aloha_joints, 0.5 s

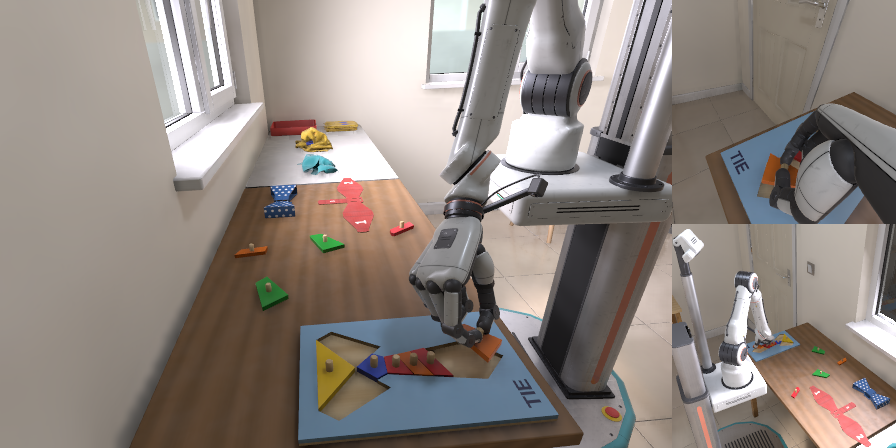R joints -44 30 135 -27 -37 60, 332 427 54, -28 32 -91, 76 65 0, 0, tips 24 50 154, 26 78 157, 9 64 89, -15 61 79, -31 59 72. Torso joints 535. Base. Camera 540 867 476, 2 -90 -43, -100 -1 -4
[-0.760, 0.530, 2.363, -0.474, -0.637, 1.041, 0.00, 0.024, 0.050, 0.154, 0.026, 0.078, 0.157, 0.009, 0.064, 0.089, -0.015, 0.061, 0.079, -0.031, 0.059, 0.072, 0.535, 0.000, 0.000, 0.000]

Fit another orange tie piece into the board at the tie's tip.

[-0.754, 0.582, 2.350, -0.468, -0.682, 1.036, 0.00, 0.025, 0.056, 0.151, 0.027, 0.072, 0.153, 0.009, 0.063, 0.090, -0.015, 0.061, 0.079, -0.031, 0.059, 0.072, 0.535, 0.000, 0.000, 0.000]
